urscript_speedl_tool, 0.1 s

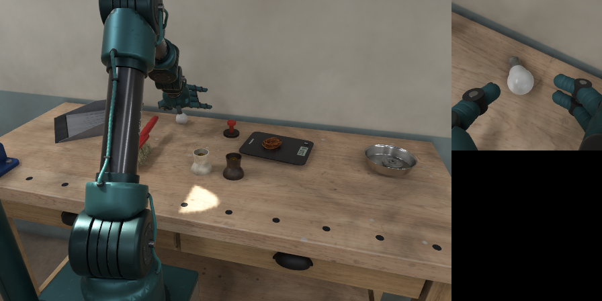R -165 474 1209, 2 65 76, 97 -19 14, 60, tips 0 -40 137, 35 101 130, 12 38 139, -12 38 138, -35 103 129. Camera 562, 0 48 88, 100 0 0

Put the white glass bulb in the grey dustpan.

speedl(in_tool([-0.018, -0.004, 0.057, 0.03, 0.01, -0.03]), a=5)
rq_move(134)
set_thumb([0.000, 0.000, 0.000])
set_index([0.000, 0.000, 0.000])
set_middle([0.000, 0.000, 0.000])
set_ring([0.000, 0.000, 0.000])
set_little([0.000, 0.000, 0.000])
